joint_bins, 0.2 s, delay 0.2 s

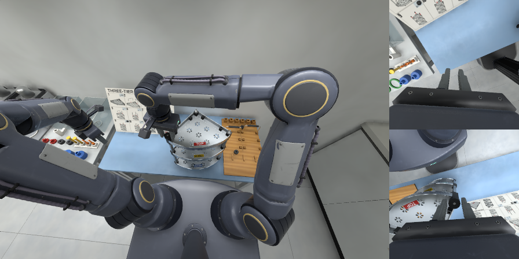R joints -35 42 37 87 -32 80 -90, 299 136 338, 0 0 -100, 16 99 0, 35. L joints 30 7 -12 107 -17 53 -64, 309 476 231, 0 0 -100, -50 -86 0, 20. Torso joints 523. Base. Camera 42 8 784, 55 4 -84, 8 -100 0

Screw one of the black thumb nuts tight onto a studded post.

129 127 128 129 128 126 127 58 128 128 128 128 128 128 128 45 128 128 128 128
